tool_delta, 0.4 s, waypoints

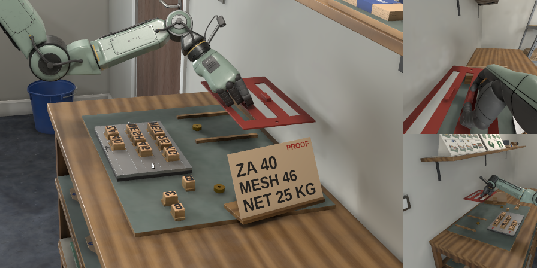R 149 636 1642, 57 79 21, 30 3 -95, 20, tips 22 28 129, 23 82 131, 8 54 76, -14 52 68. Base. Camera 819, 2 41 91, 100 -5 0

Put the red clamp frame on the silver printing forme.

R368457454499500500485t502515494i503484493m500500501r500499500 B500500500
